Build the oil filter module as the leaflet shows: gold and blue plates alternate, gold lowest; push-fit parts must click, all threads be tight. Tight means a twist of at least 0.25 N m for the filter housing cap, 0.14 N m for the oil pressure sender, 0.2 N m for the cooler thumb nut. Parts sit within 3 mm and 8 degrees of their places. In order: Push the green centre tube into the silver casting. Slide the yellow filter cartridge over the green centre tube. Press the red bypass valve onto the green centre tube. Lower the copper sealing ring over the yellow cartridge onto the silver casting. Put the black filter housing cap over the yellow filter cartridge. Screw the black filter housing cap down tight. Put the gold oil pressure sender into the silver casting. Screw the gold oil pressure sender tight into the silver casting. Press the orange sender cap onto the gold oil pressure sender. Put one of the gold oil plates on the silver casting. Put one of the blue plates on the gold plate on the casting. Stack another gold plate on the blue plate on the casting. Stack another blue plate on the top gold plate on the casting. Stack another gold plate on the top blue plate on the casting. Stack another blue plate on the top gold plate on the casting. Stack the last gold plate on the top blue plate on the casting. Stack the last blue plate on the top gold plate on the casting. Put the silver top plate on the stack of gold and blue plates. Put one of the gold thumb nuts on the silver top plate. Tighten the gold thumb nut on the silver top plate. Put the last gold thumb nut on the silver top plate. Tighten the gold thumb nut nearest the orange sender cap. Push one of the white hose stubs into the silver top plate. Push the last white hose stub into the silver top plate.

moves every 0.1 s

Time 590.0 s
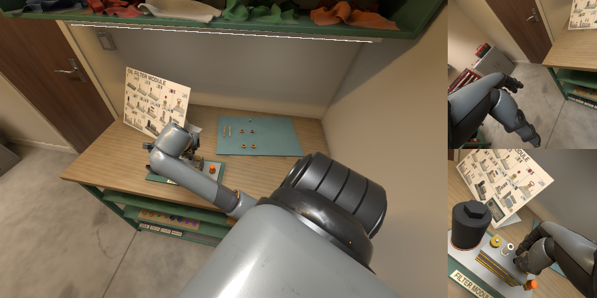C548 R468623356501600504510496599004t517535623i524552624m506558624r486543557e533622293 L365592263501600500574499433096t517513622i529394623m506393625r482393621e404595175 E452548

R500492500t500508497m500494497
R500491499t500506498i500499499
R500493500
Rt500507498
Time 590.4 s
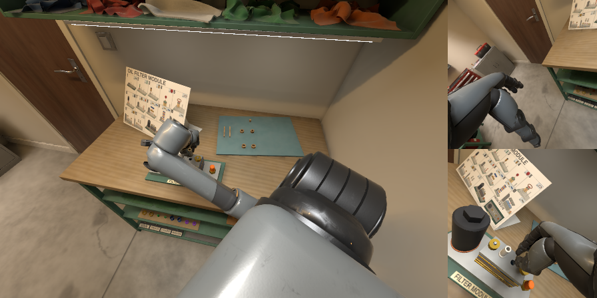C548 R468620356501600504510496599004t517534623i524552624m506558624r486543557e532622294 L365592263501600500574499433096t517513622i529394623m506393625r482393621e404595175 E452548

Ri500499500
hold
hold
R500503497
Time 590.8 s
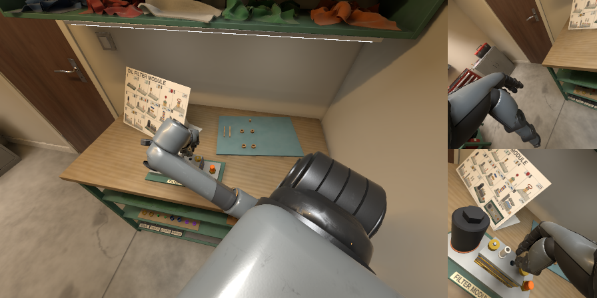C548 R468620356501600504510496599004t517534623i524552625m506558624r486543557e532622294 L365592263501600500574499433096t517513622i529394623m506393625r482393621e404595175 E452548

R499505494
R499506496
R500505499
R500504501
